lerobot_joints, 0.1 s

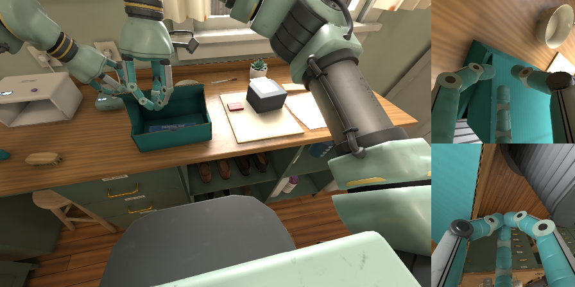R joints 108 7 -76 79 -104 127 47, 423 58 227, -24 17 -96, -95 17 26, 0, tips 0 -6 146, 7 4 147, -6 5 147. L joints 100 41 -83 84 -104 89 -10, 615 175 159, 28 -42 -86, 83 -35 44, 24, tips 0 20 146, 17 -10 146, -17 -10 146. Torso joints 274. Base. Camera 102 -14 445, 63 -13 -77, -20 -98 0
{"right_j1.pos": 108.3, "right_j2.pos": 6.8, "right_j3.pos": -76.3, "right_j4.pos": 78.9, "right_j5.pos": -103.7, "right_j6.pos": 126.7, "right_j7.pos": 46.9, "right_grip.pos": 0, "right_thumb_x.pos": 0.0, "right_thumb_y.pos": -6.4, "right_thumb_z.pos": 145.9, "right_index_x.pos": 7.2, "right_index_y.pos": 4.4, "right_index_z.pos": 146.7, "right_middle_x.pos": -6.0, "right_middle_y.pos": 5.0, "right_middle_z.pos": 147.0, "left_j1.pos": 100.1, "left_j2.pos": 41.5, "left_j3.pos": -82.8, "left_j4.pos": 83.9, "left_j5.pos": -103.7, "left_j6.pos": 89.1, "left_j7.pos": -9.6, "left_grip.pos": 17, "left_thumb_x.pos": 0.0, "left_thumb_y.pos": 19.8, "left_thumb_z.pos": 146.4, "left_index_x.pos": 17.3, "left_index_y.pos": -10.2, "left_index_z.pos": 146.5, "left_middle_x.pos": -17.3, "left_middle_y.pos": -9.8, "left_middle_z.pos": 146.5, "t1.pos": 273.9, "forward.pos": 0.0, "left.pos": 0.0, "turn_left.pos": 0.0}

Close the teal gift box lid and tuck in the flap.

{"right_j1.pos": 108.2, "right_j2.pos": 6.7, "right_j3.pos": -76.3, "right_j4.pos": 78.8, "right_j5.pos": -103.6, "right_j6.pos": 126.7, "right_j7.pos": 46.8, "right_grip.pos": 0, "right_thumb_x.pos": 0.0, "right_thumb_y.pos": -3.4, "right_thumb_z.pos": 144.2, "right_index_x.pos": 2.6, "right_index_y.pos": 1.8, "right_index_z.pos": 144.3, "right_middle_x.pos": -0.8, "right_middle_y.pos": 1.9, "right_middle_z.pos": 144.4, "left_j1.pos": 96.9, "left_j2.pos": 31.0, "left_j3.pos": -80.6, "left_j4.pos": 70.3, "left_j5.pos": -98.2, "left_j6.pos": 88.9, "left_j7.pos": -12.6, "left_grip.pos": 17, "left_thumb_x.pos": 0.0, "left_thumb_y.pos": 19.8, "left_thumb_z.pos": 146.4, "left_index_x.pos": 17.3, "left_index_y.pos": -10.2, "left_index_z.pos": 147.1, "left_middle_x.pos": -17.4, "left_middle_y.pos": -9.8, "left_middle_z.pos": 146.4, "t1.pos": 273.9, "forward.pos": -0.1, "left.pos": 0.0, "turn_left.pos": 0.0}
